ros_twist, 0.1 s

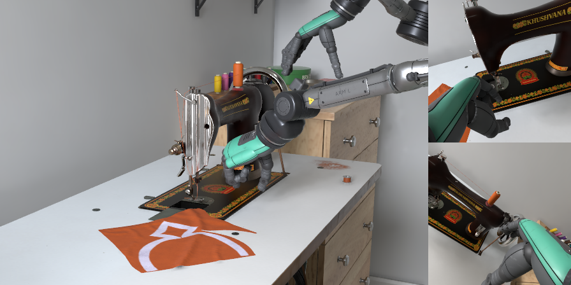R 546 56 243, 0 0 -100, 100 0 0, 96, tips 15 -12 123, 21 106 124, 4 106 125, -13 107 122, -28 104 102. L 582 321 55, 6 -41 -91, -99 -11 -1, 20, tips 15 -22 124, 15 -71 126, 6 -43 74, -10 -40 66, -21 -39 60. Camera 126 1478 399, 41 -89 -21, -91 -42 1

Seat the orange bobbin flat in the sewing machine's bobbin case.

right_twist: {linear: {x: 0.000, y: 0.001, z: 0.000}, angular: {x: 0.00, y: 0.00, z: 0.00}}
right_gripper: {position: 0.096}
right_thumb: {thumb_x: 0.000, thumb_y: 0.000, thumb_z: 0.000}
right_index: {index_x: 0.000, index_y: 0.000, index_z: 0.000}
right_middle: {middle_x: 0.000, middle_y: 0.000, middle_z: 0.000}
right_ring: {ring_x: 0.000, ring_y: 0.000, ring_z: 0.000}
right_little: {little_x: 0.000, little_y: 0.000, little_z: 0.000}
left_twist: {linear: {x: -0.089, y: -0.221, z: -0.001}, angular: {x: 0.01, y: -0.03, z: 0.01}}
left_gripper: {position: 0.020}
left_thumb: {thumb_x: 0.000, thumb_y: 0.000, thumb_z: 0.000}
left_index: {index_x: 0.000, index_y: 0.000, index_z: 0.000}
left_middle: {middle_x: 0.000, middle_y: 0.000, middle_z: 0.000}
left_ring: {ring_x: 0.000, ring_y: 0.000, ring_z: 0.000}
left_little: {little_x: 0.000, little_y: 0.000, little_z: 0.000}
